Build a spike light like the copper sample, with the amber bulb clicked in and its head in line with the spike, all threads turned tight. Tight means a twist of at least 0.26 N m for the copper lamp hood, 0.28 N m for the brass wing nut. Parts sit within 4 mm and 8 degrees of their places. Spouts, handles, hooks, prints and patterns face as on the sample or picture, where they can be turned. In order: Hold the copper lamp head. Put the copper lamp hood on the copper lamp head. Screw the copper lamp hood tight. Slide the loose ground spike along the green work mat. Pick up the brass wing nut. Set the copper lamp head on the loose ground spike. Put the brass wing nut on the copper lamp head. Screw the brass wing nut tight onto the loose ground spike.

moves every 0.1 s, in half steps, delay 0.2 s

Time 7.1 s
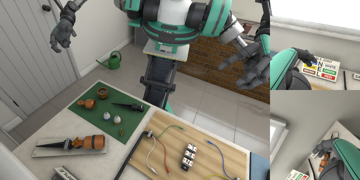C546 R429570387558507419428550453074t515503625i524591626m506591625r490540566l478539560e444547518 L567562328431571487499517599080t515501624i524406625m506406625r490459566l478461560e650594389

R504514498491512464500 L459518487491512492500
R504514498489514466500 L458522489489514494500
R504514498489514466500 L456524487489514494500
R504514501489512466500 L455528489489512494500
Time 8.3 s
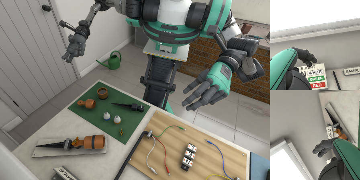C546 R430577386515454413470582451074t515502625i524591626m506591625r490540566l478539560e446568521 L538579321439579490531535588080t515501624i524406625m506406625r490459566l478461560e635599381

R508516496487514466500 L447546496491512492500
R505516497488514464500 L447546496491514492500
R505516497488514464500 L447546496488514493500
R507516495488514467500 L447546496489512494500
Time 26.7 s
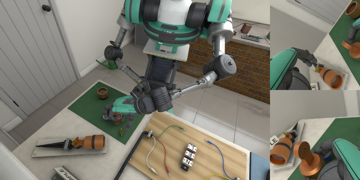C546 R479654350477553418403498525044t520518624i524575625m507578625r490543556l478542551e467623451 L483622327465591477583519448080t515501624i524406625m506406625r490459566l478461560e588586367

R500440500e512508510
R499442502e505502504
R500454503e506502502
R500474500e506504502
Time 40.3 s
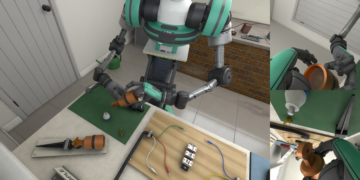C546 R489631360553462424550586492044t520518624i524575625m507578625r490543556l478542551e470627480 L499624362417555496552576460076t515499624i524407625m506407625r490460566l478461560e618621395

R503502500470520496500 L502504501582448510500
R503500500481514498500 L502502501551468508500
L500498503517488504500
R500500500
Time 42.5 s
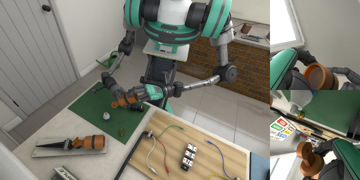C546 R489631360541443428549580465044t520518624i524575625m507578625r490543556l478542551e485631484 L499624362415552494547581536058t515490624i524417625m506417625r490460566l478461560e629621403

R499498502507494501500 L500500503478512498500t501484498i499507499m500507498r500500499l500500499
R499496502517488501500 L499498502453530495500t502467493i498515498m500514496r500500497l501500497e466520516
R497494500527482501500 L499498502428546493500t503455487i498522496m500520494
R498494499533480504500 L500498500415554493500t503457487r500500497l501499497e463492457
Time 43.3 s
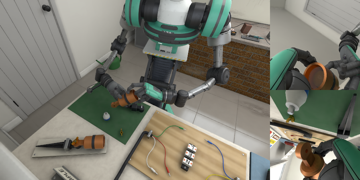C546 R489631360553462424551586493044t519518624i524575625m507578625r490543556l478542551e471627481 L499624362415553493551576460051t515486624i524419625m506421625r490460562l479460556e619623400

R498494499532480502500 L500498500412556491500r500499497l500499498e473450432
R498494499533480504500 L500498500415554490500
R498494499533478504500 L502500501415554490500
R498494499532478502500 L502500501412554491500r499499499l500499498
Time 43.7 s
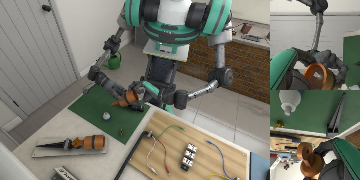C546 R489631360565481426548586521044t519518624i524575625m507578625r490543556l478542551e461622473 L499624362415553492526527407051t515487624i524420625m506421625r490460559l479460553e612614385

R498494499532480502500 L500500500412554491500
R498494499533480504500 L500500500414552489500
R500496497533478504500 L500498500414552489500r500498499
R500496497532478502500 L501498498414554489500
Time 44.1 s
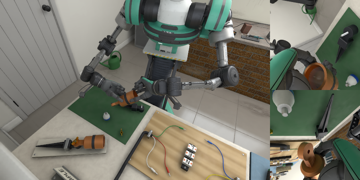C546 R489631359576500435540578547044t519518624i524575625m507578625r490543556l478542551e454617462 L499624362415553492486464408051t515487624i524420625m506421625r490459557l478459551e608605376

R501496498530480501500 L501498498419550491500t502466491i498519497m500517496
R500496500519488502500 L500498500450530495500t501488499i499506500m500506499r500501500
L502498501484510497500t500501500i500499500m500499500
Lt500501500i500499500
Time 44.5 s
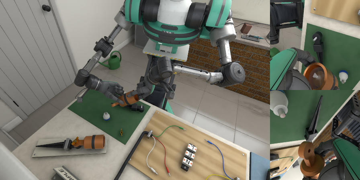C546 R489631359585515449530565570044t521518624i524575625m507577625r490543556l478542551e452612449 L499624362415552491455421458051t515487624i524420625m506421625r490457556l478459551e606597370

R502500501500500500500 L500500500503498500500t500501500i500499500m500499500
Lt500502500i500498500m500498500
R500500500498500499500 L500500500509494502500t500506500i500495500m500495500r500501502l500501501
R500500503486508499500 L500498500540476504500t500510500i500489500m500488500r500501504l500501503
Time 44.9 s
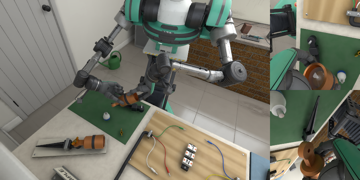C546 R489631359586517451528563572044t521518624i524575625m507577625r490543556l478542551e452611447 L499624362415553491453419465056t515489624i524417625m506419625r490458556l478459551e606596370

R500500503474518497500 L499498502572456507500t500509500i500490500m500489500l501502506e503522515
R502500504467522496500 L500500503588446509500t500505500i500495500m500494500r500501506
R502502504466520498500 L500498503589444511500t500501500i500501500m500499500
R502504504467520496500 L502500501589444511500m500501500r500500504l500500503
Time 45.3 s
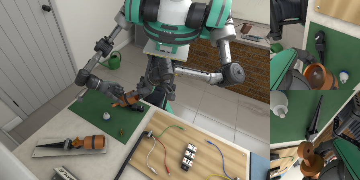C546 R489631359582512445533569564044t521518624i524575625m507577625r490543556l478542551e453613453 L499624362416553491463432437076t515498625i524407626m506408625r490459560l478460554e606598372

R500502503467522496500 L500500500589444511500i500501500r500500502l500500502
R500502503467522496500 L500502500589446511500r500500502l500500502
R502502504467522496500t500542485 L499500502589446511500
R503502503467522496500 L499500502589444511500e530550558
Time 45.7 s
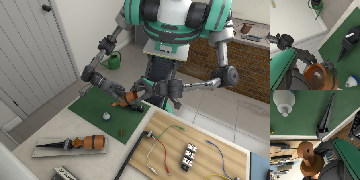C546 R489631359573494432543581539044t521518624i524575625m507577625r490543556l478542551e456618466 L499624362416554492502488401077t515499625i524408626m506407625r490460565l479461558e609608379

R502502501467520496500 L500502503589444511500
R502502501467520496500 L502502501591444509500
R503502503467522496500 L500500500591444509500
R504504501467522496500 L499500502588444509500e533532573
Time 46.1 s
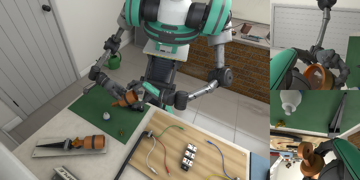C546 R489631360561475425549586511044t520518624i524575625m507577625r490543556l478542551e463624476 L499624362416553493539552424077t515499625i524408626m506407625r490460566l478461559e615618391

R503504500467520496500 L500502503585444510500
R503502500471518497500 L500502503576450508500
R503502500476516498500 L500500503565458506500
R503502500480514496500 L499498502555464506500
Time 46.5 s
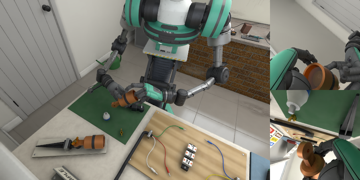C546 R489631360549454425551584481044t520518624i524575625m507577625r490543556l478542551e475628483 L499624362415553494553584492077t515499625i524408626m506407625r490460566l478461559e621625406

R500502500487508497500 L500500500533476504500
R500500500496504499500 L501498498513490503500
hold
hold
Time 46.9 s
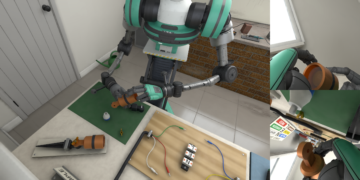C546 R489631360541443429549579464044t520518624i524575625m507577625r490543556l478542551e484631484 L499624362415552493546580538077t515499625i524408626m506407625r490460566l478461559e629621402

Lt500498500i500502500m500503500
L499500502501500498500t500496500i500504500m500505500
Lt500496500i500504500m500505500
R501498498 L498498499501498498500t500496500i500504500m500505500
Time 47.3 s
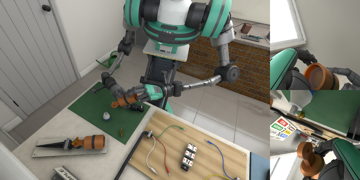C546 R489631360540443429549579464044t520518624i524575625m507577625r490543556l478542551e485631484 L499624362415552493546580539076t515499625i524408626m506408625r490460566l478461559e630620402

Lt500496500i500504500m500505500e504488483
L500498500498500499500t500496500i500504500m500505500
L500500503t500496500i500504500m500505500
L502498501497504500500t500496500i500504500m500505500
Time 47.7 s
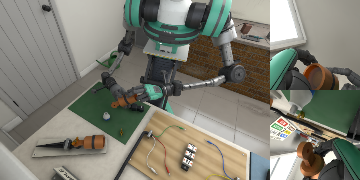C546 R489631360540443428549579464044t520518624i524575625m507577625r490543556l478542551e485631484 L498624362415553493546579541065t515494625i524414626m506415625r490460566l478461559e631616396

R500498500503496500500 L499498502490508500500t500496500i500504500m500505500e481536546
R500498500507494501500 L497500503480514499500t500496500i500505500m501500500e465548565
R499496502517490501500 L499502502458526494500t500501500i500505500m500499500
R499494502524484502500 L500500503437540495500t500492500i500504500m500505499
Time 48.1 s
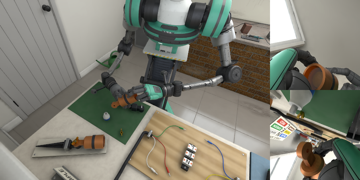C546 R489631360541443428550580465044t520518624i524575625m507577625r490543556l478542551e484631484 L498624362415553494547580536056t515490625i524419626m506420626r490460566l478461559e630620400

R498496499529482503500e447486486 L500498500423548494500t501475496i499511498m500515496r500500498l500499498
R497496497530480504500 L501498498417554494500t503459489i498519496m500520494r500500497l501500497
R497496497532478502500 L501498498414556492500t503456487i498522496m500520494r500500497l501499497
R497496500534478502500 L500496500414556492500t503455486i498524495m499522493r500500497l501499498
